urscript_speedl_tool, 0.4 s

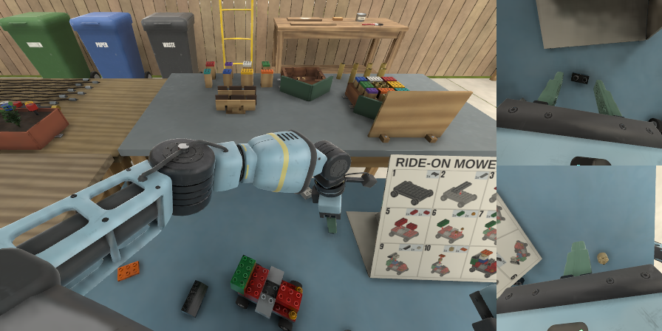R 345 435 46, 1 100 0, -14 0 -99, 0. L 234 514 335, 28 95 -10, -34 0 -94, 54. Base. Head 20 43. Camera 1297, 0 68 73, 100 0 0

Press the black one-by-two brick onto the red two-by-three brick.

speedl(in_tool([0.000, 0.000, 0.000, 0.00, 0.00, 0.00]), a=5) # right
rq_move(253) # right
speedl(in_tool([-0.010, 0.004, 0.050, 0.00, 0.00, 0.00]), a=5) # left
rq_move(131) # left
set_base([0.000, 0.000, 0.000])
set_head([0.00, 0.00])
